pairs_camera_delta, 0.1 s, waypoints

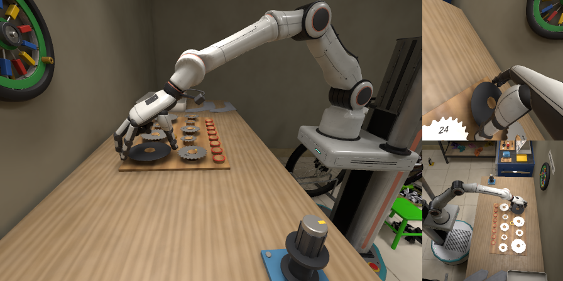R -202 28 627, -13 84 53, -89 14 -43, 136, tips 21 -16 175, 33 148 177, 9 149 178, -14 57 94, -30 56 85. Base. Camera 319, 3 -92 -39

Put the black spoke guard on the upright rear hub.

position x=+0 y=+3 z=+2 rotation rx=+0.0 ry=-0.1 rz=+0.1 thumb thumb_x=+0 thumb_y=+0 thumb_z=+0 index index_x=-1 index_y=+0 index_z=+0 middle middle_x=-1 middle_y=+0 middle_z=+0 ring ring_x=+0 ring_y=+0 ring_z=+0 little little_x=+1 little_y=+0 little_z=+1 | base forward=+0 left=+0 turn_left=+0.0
